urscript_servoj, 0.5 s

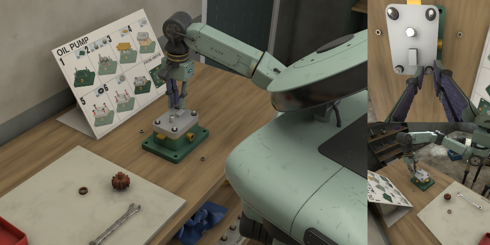R joints 64 108 -73 85 -73 107 -78, 725 -170 109, 0 1 -100, 97 24 0, 19. Torso joints 582. Base. Camera -154 598 848, 61 -55 -57, -67 -75 1
servoj([1.1211, 1.8777, -1.2819, 1.4867, -1.2689, 1.8700, -1.3594])
rq_move(215)
set_torso([0.582])
set_base([0.000, 0.000, 0.0000])

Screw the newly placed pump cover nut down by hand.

servoj([1.1220, 1.8738, -1.2764, 1.4914, -1.2776, 1.8725, -2.0240])
set_base([0.000, 0.000, 0.0001])
